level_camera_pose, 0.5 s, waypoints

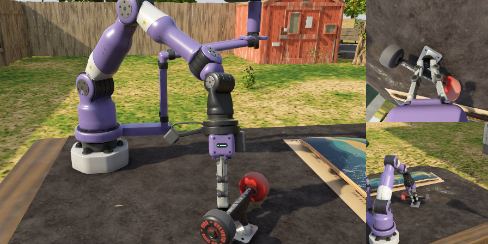R 72 314 530, 3 96 -29, 7 29 96, 14. Camera 371, 0 30 95, 100 0 0
R518578382503596471507529596014

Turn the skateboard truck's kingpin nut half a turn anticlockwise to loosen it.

R517582383508593464464536586000
